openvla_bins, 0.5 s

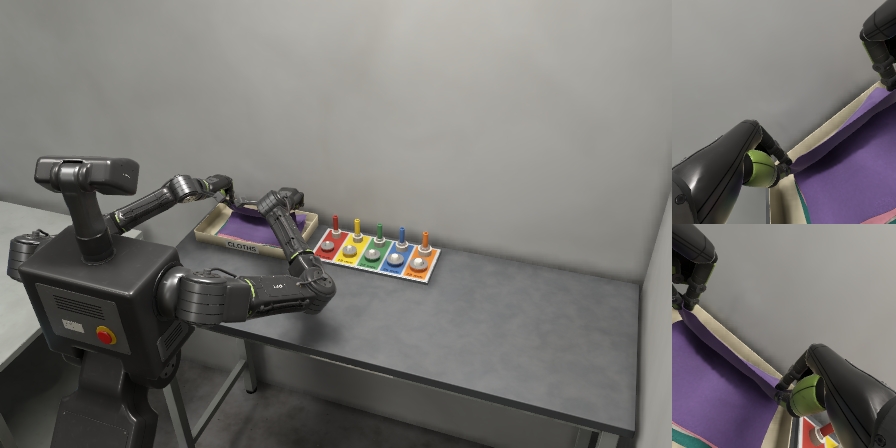R -141 -29 1958, 12 55 82, 18 -83 53, 0, tips 12 36 124, 17 47 124, 7 45 63, -11 43 56, -22 42 51. L -322 -67 2022, 23 56 80, -42 79 -44, 0, tips 10 -42 124, 17 -50 125, 7 -45 62, -10 -43 56, -22 -42 51. Base. Camera 1172, -5 -82 -57

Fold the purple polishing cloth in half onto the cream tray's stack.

119 156 121 125 128 129 1 128 128 128 128 128 128 128 128 128 128 128 128 128 128 128 119 156 121 122 126 132 0 128 128 128 128 128 128 128 128 128 128 128 128 128 128 128 128 128 128
